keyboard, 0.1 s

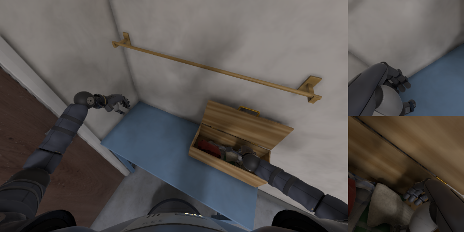R 387 767 292, 1 100 2, 55 -3 84, 55, tips 15 12 124, 21 82 126, 4 82 125, -13 82 121, -28 84 110. L -273 558 478, 14 99 8, -45 14 -88, 24, tips 15 -27 124, 21 -66 125, 4 -66 126, -13 -66 122, -28 -69 109. Base. Head 0 52. Camera 836, 0 79 61, 100 0 0

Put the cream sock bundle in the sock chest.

R> r12
